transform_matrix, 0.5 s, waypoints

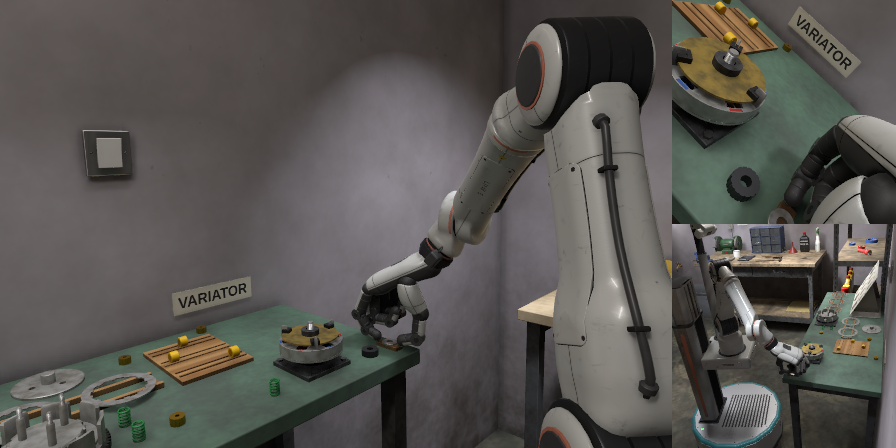R 462 -374 6, 3 0 -100, 100 -1 3, 18, tips 24 39 155, 24 95 156, 9 61 105, -14 57 94, -30 56 85. Camera 66 444 370, 53 -84 -14, -85 -53 -3
matrix: 0.010 0.999 0.035 0.462 1.000 -0.010 0.000 -0.374 0.000 0.035 -0.999 0.006; gripper: 0.018; thumb: 0.024 0.039 0.155; index: 0.024 0.095 0.156; middle: 0.009 0.061 0.105; ring: -0.014 0.057 0.094; little: -0.030 0.056 0.085

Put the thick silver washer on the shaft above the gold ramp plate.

matrix: 0.010 0.999 0.035 0.462 1.000 -0.010 0.000 -0.374 0.001 0.035 -0.999 0.006; gripper: 0.010; thumb: 0.024 0.044 0.155; index: 0.024 0.089 0.156; middle: 0.009 0.062 0.105; little: -0.030 0.056 0.084
